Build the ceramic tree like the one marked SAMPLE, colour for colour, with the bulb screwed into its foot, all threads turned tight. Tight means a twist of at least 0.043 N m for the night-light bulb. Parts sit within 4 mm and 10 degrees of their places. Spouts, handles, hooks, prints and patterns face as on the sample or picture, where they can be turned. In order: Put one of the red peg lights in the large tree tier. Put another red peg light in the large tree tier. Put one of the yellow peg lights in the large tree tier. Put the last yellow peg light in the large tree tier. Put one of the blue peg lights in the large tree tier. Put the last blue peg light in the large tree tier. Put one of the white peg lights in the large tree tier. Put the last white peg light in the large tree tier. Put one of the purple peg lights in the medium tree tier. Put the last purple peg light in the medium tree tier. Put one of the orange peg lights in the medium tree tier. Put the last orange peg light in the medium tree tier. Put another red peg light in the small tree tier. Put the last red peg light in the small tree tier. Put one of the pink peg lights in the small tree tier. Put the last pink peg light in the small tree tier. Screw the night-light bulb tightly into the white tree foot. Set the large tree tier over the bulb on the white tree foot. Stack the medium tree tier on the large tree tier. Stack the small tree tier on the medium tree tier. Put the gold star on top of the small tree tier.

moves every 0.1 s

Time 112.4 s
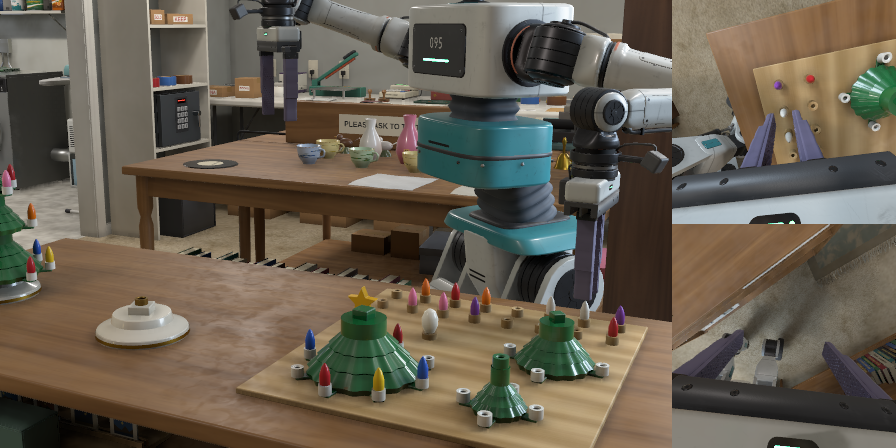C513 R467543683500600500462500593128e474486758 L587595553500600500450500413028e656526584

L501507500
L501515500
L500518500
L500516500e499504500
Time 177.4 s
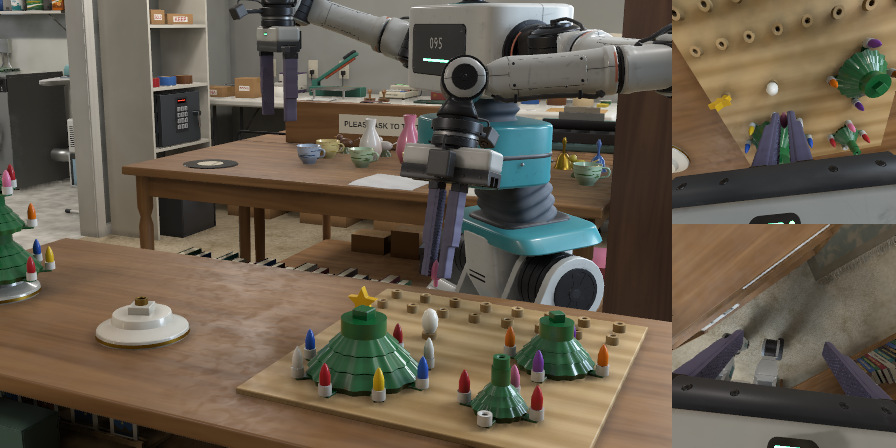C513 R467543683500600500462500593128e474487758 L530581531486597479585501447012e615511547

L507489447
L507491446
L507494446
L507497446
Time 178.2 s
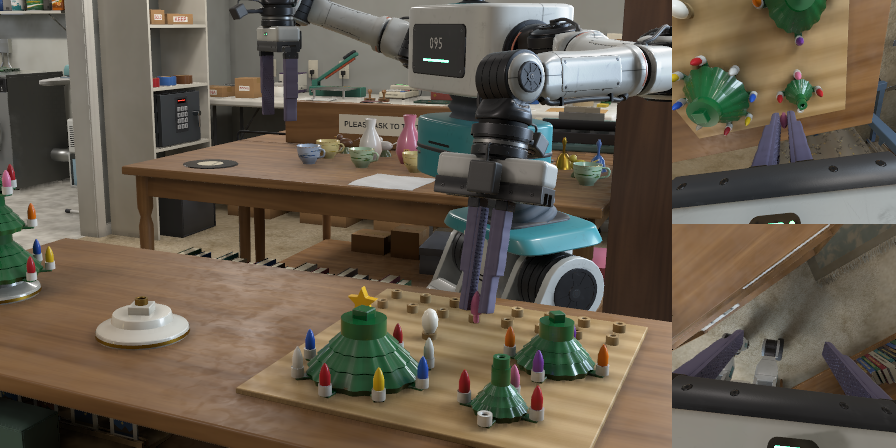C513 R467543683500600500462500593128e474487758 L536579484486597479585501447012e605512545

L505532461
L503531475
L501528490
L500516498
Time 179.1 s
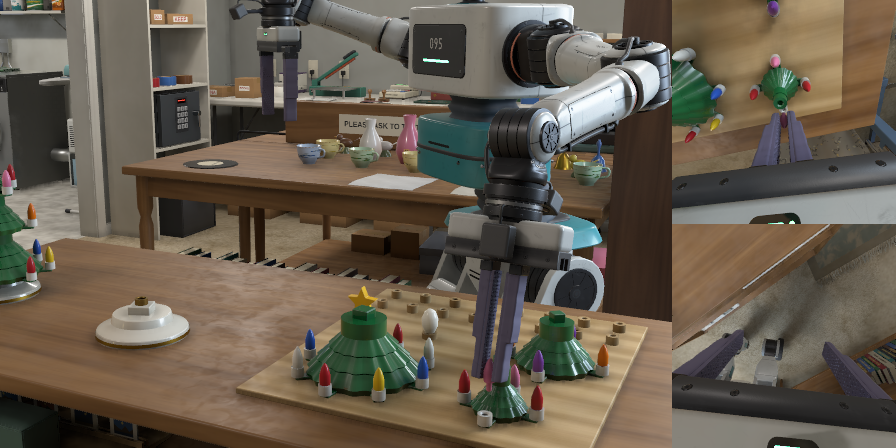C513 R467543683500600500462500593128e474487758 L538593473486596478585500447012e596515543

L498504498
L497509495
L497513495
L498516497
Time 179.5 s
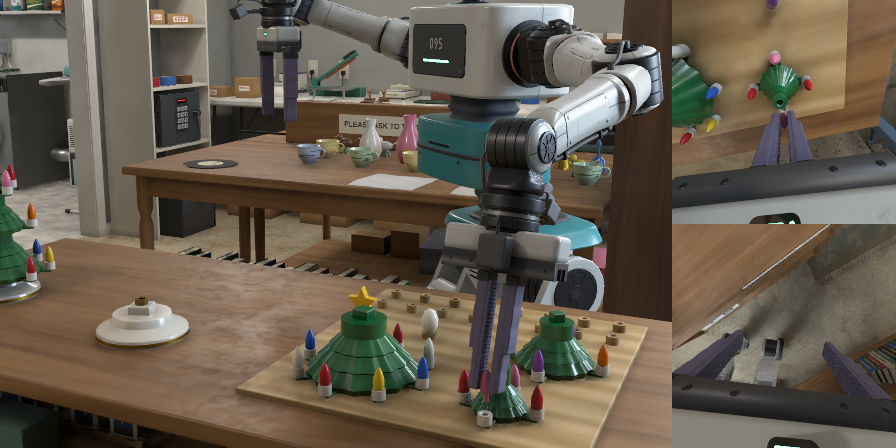C513 R467543683500600500462500593128e474487758 L537596471486597478585500447012e593517543

L499514499
L500511500
L501507500
L500504500500500500516
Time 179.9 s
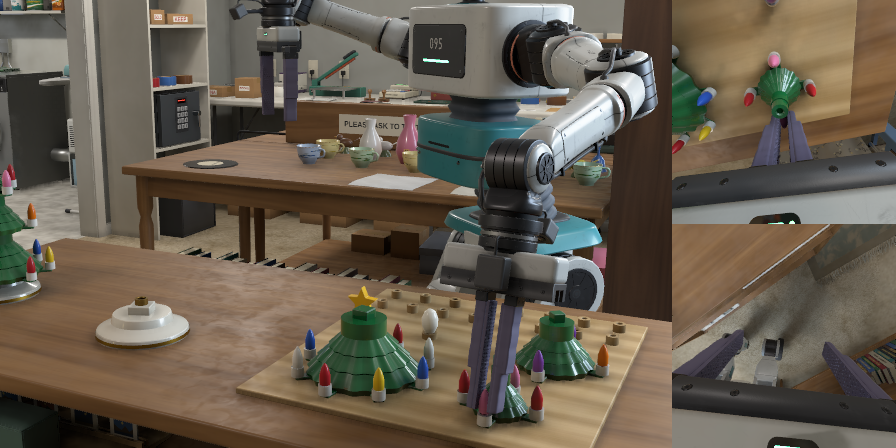C513 R467543683500600500462500593128e474487758 L537601471486596478585500447012e591518543

L500502500
hold
hold
L500498500
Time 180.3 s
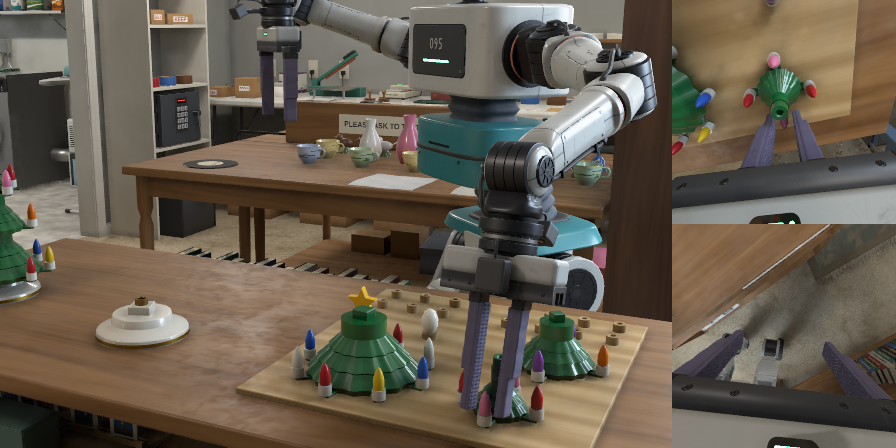C513 R467543683500600500462500593128e474487758 L537602471486597478585500447028e591519543

L500489500
L500477502500500500516
L499464510501499499500
L498458520502498498500
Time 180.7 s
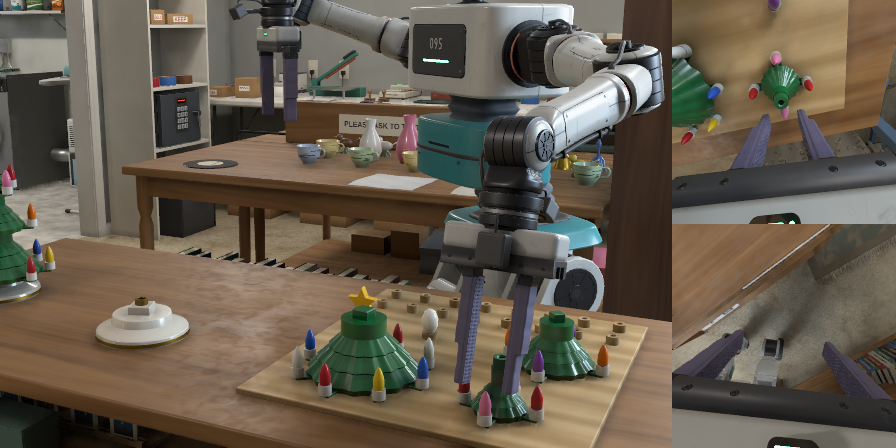C513 R467543683500600500462500593128e474487758 L536593473487597478585500447044e595515543

L496465534503496498500
L495479546505495498500
L494491553506495497500
L494498556506494497500
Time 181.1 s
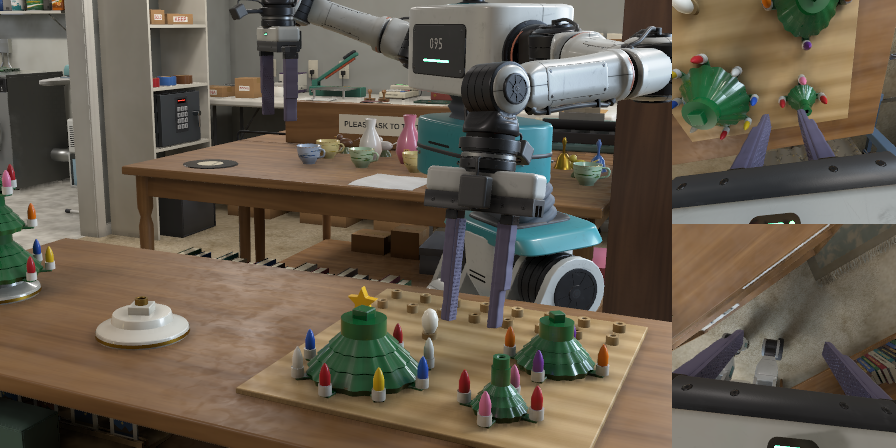C513 R467543683500600500462500593128e474487758 L534582491491598483588500453044e603512544

L494504557506494497500
L494508557507494497500
L493512557507494497500
L493514556507494498500
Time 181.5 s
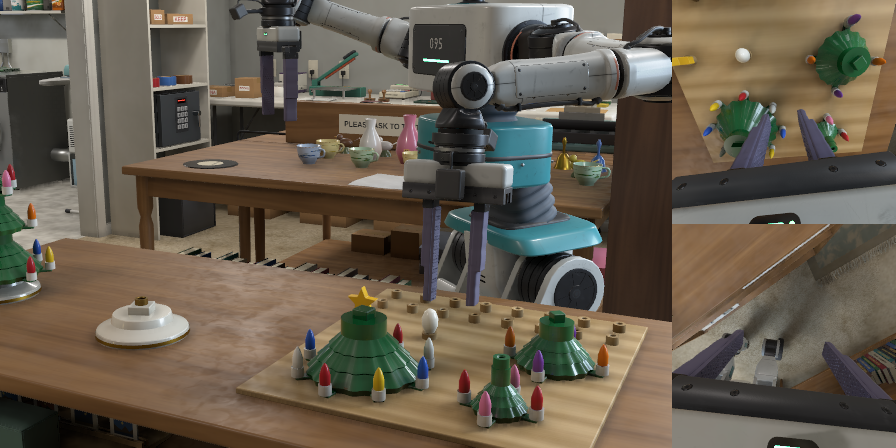C513 R467543683500600500462500593128e474487758 L532585515496599490592499461044e606512545

L494515555507495498500
L494516553507495498500
L495515543505496498500
L497512529504497499500e494500498
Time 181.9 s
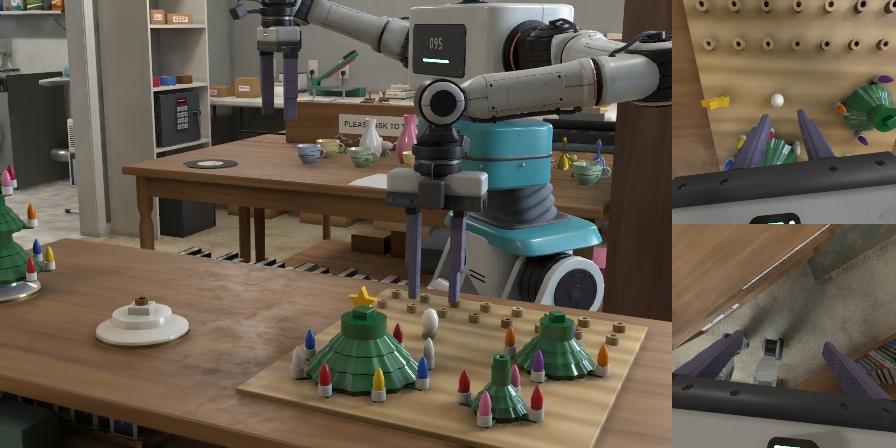C513 R467543683500600500462500593128e474487758 L529591537500600498595500468044e604514544

L498507515e497498499
hold
hold
hold
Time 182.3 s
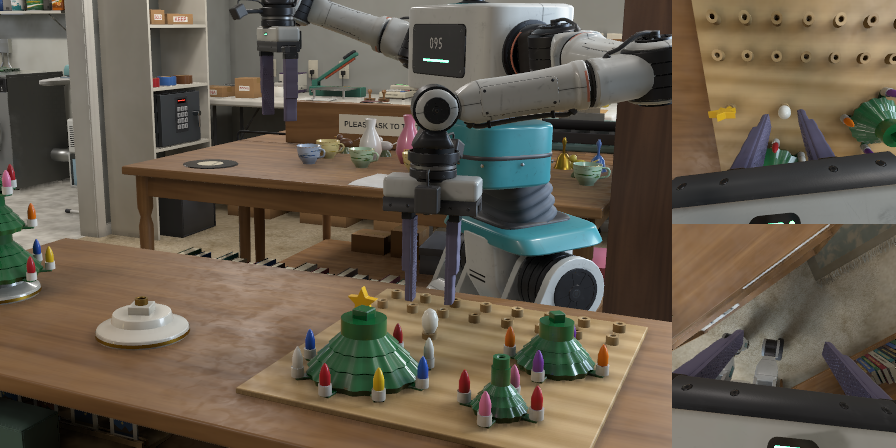C513 R467543683500600500462500593128e474487758 L529593541500600500595500469044e603513544

L501509499
L501519500
L500523500
L500521500
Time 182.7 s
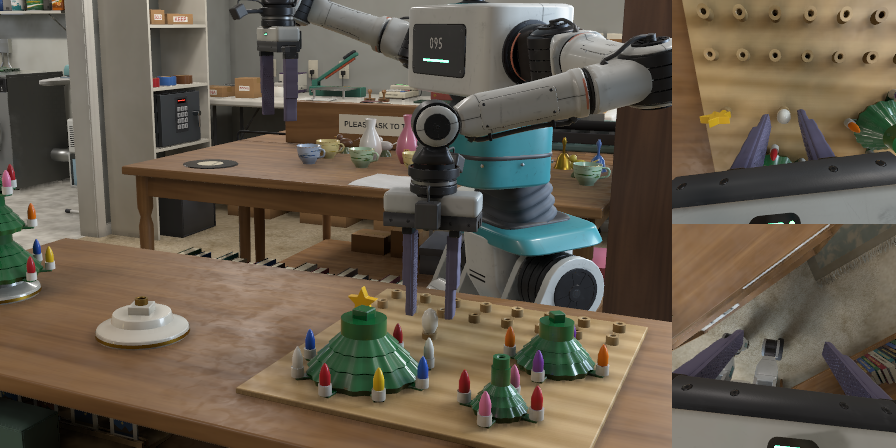C513 R467543683500600500462500593128e474487758 L529599541500600500595500469044e602514544

L500514500
L500506500
hold
hold
L500500500500500500476
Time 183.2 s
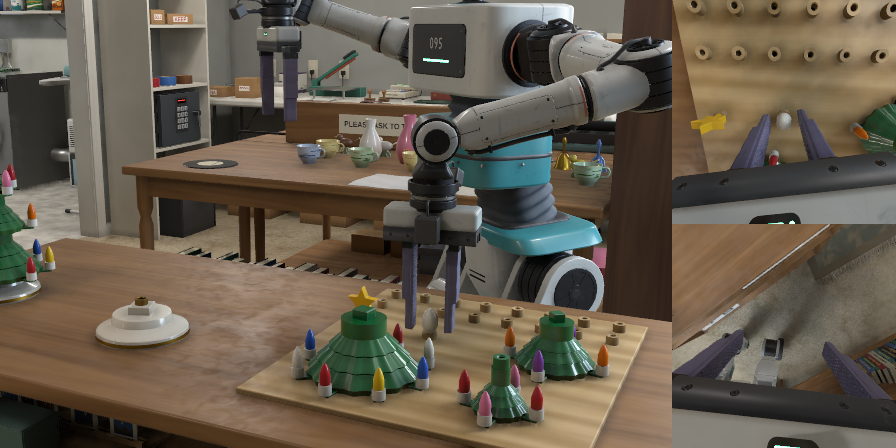C513 R467543683500600500462500593128e474487758 L529603541500600500595500469044e601515544

hold
hold
hold
hold
L500500500500500500496
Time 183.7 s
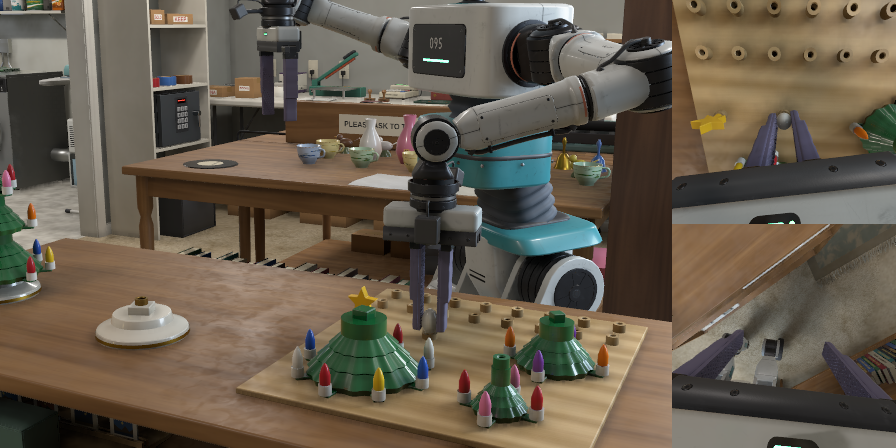C513 R467543683500600500462500593128e474487758 L529603541500600500595500469022e601515544

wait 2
L500498500
L500491500
L500480500
L500467500
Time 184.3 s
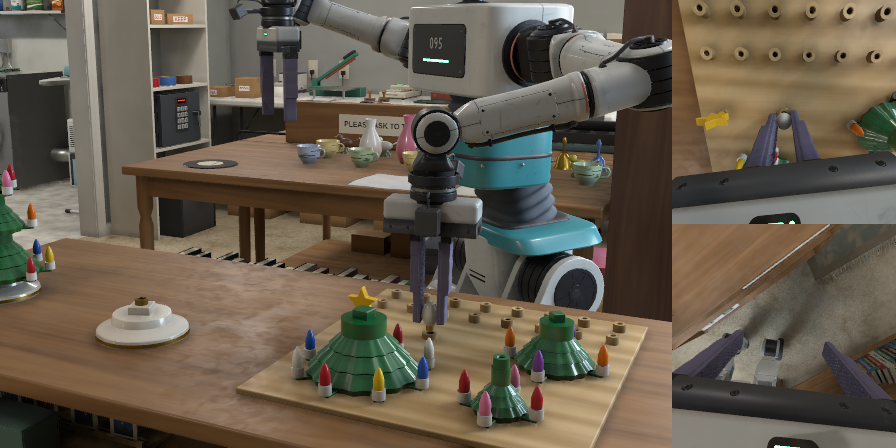C513 R467543683500600500462500593128e474487758 L529599541500600500595500469022e602514544

L500458500
L500463500
L500474500
L500487500
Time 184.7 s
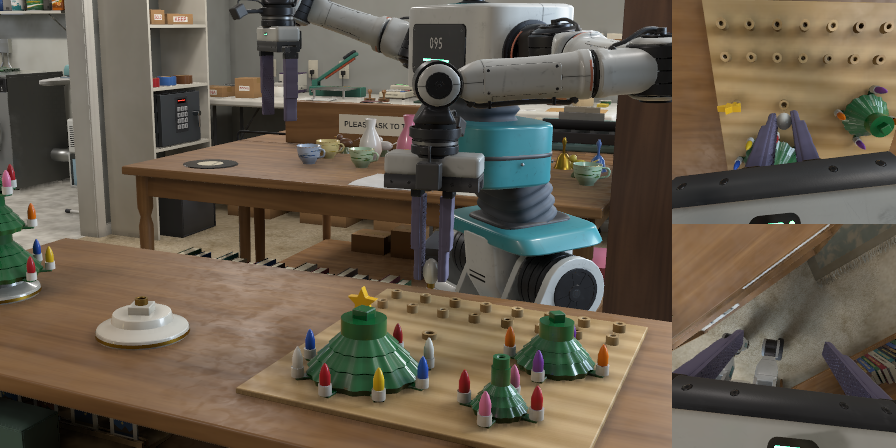C513 R467543683500600500462500593128e474487758 L529584541500600500595500469022e604512544

hold
hold
hold
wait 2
B501500493
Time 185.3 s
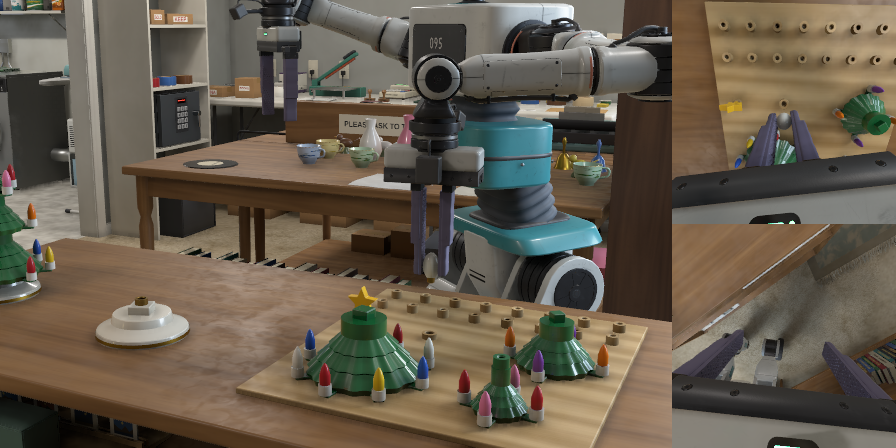C513 R467543683500600500462500593128e474487758 L529583541500600500595500469022e604512544

B504500480
B507500465
R499501501 L498500501 B509500453
B510499443
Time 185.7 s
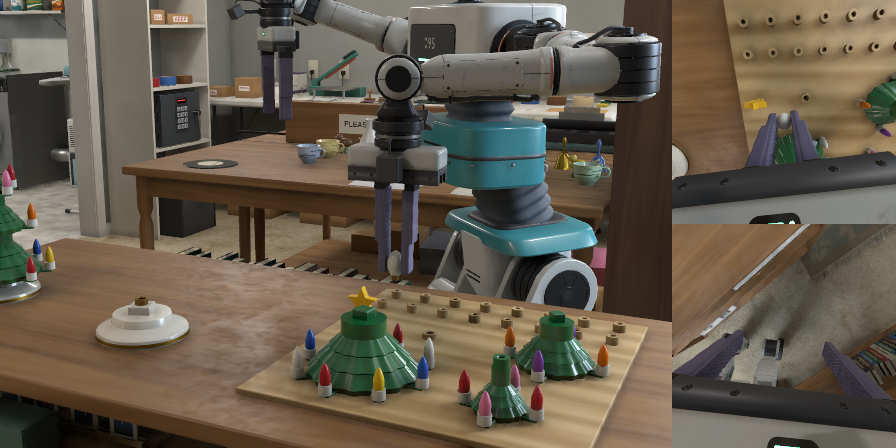C513 R466543693500600500471500596128e479487766 L513583545500600500592500460022e589512542

R500500501 B512499435
B513499429
R500500501 L499500500 B514499426
B514499427
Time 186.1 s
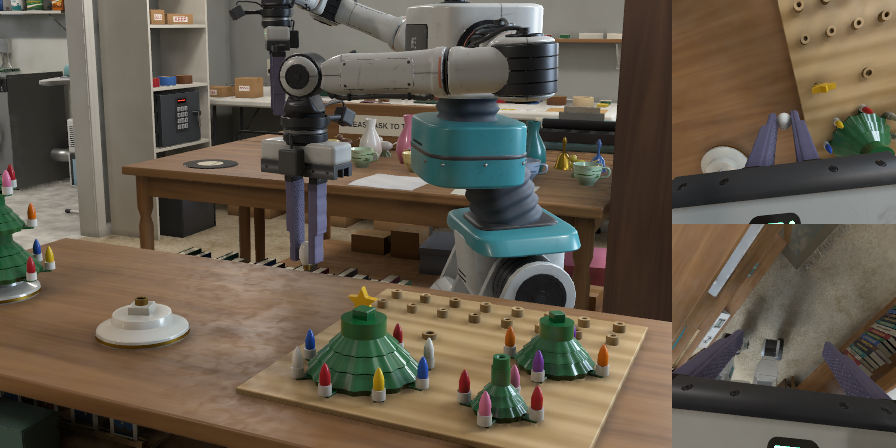C513 R465543715500600500492500600128e494487784 L481583560500600500582500442022e553512541

B513499431
B512499437
B510500446
R500500499 B508500457
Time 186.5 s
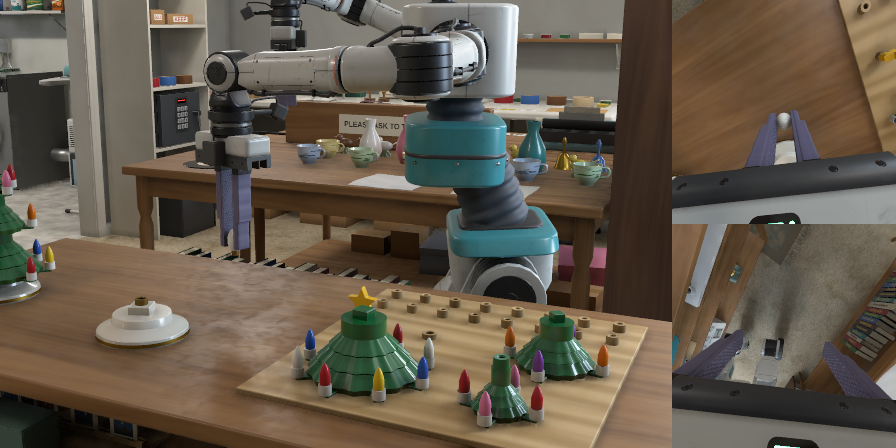C513 R469543735500600500511500599128e510487797 L454583580500600500569500428022e521512547

L501500499 B505500470
B503500484
R500500499 L501500499
L501500499
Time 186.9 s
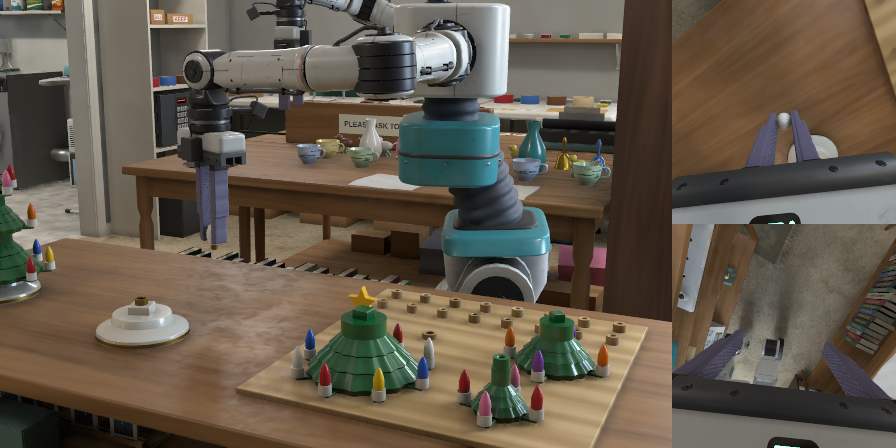C513 R471543740500600500517500599128e516487800 L447583586500600500564500424022e512512550

hold
hold
hold
hold
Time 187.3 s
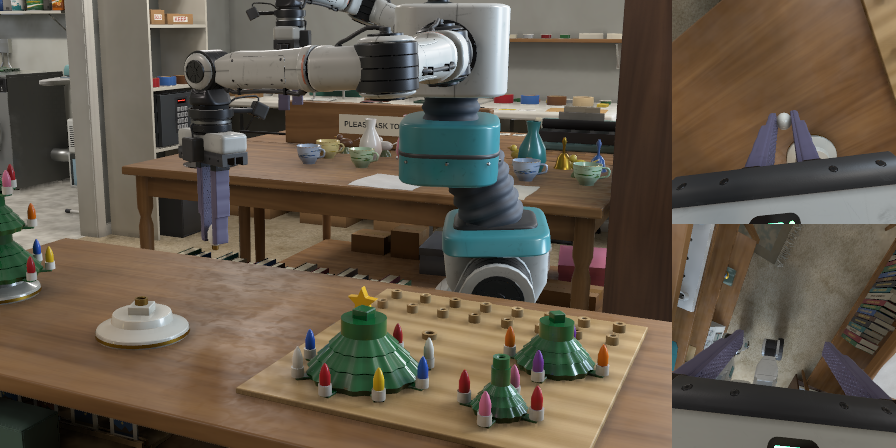C513 R471544740500600500517500599128e515487799 L447583586500600500565500424022e513512549

L498500497500496500500
L496500493500491500500
L493500489500486500500
L492499487500483500500
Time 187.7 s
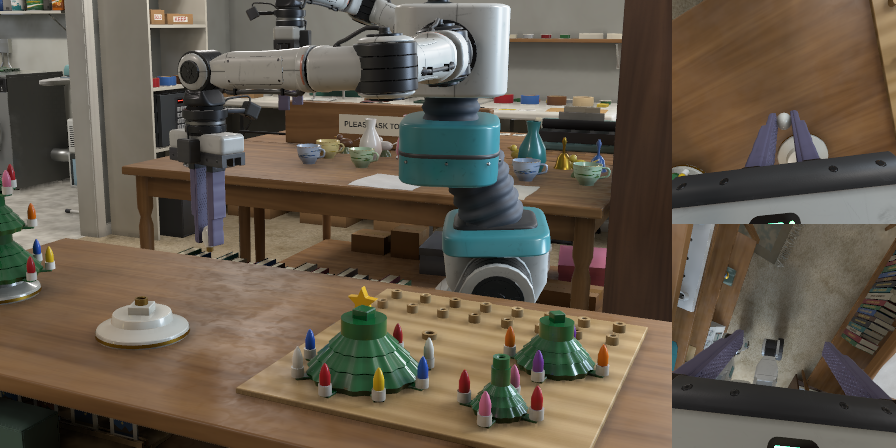C513 R471544740500600500517500599128e515487799 L445583583500600500576500435022e513512550

L491499486500481500500
L491500485500481500500
L490500485499481500500
L490500485499481501500
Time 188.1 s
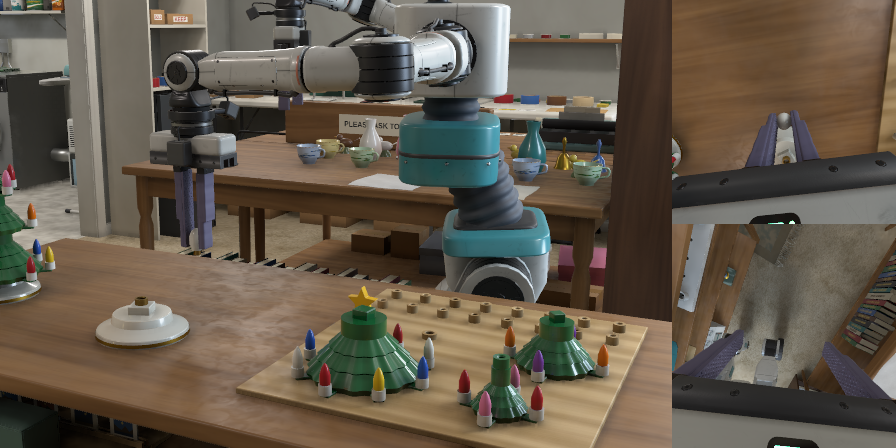C513 R471543740500600500517500599128e515487799 L441582576500600500591500459022e512512550

L491500485500481501500
L491500485500481500500
L491500485500481500500
L491500485500481500500
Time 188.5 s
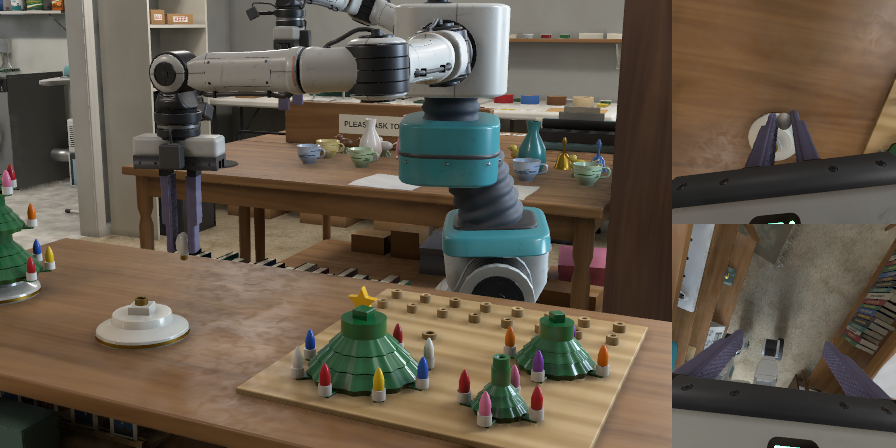C513 R471544740500600500517500599128e515487799 L437583570500600500599500487022e510513551

L491499485500481500500
L490499486499481500500
L490500486499481501500
L491501485500481501500
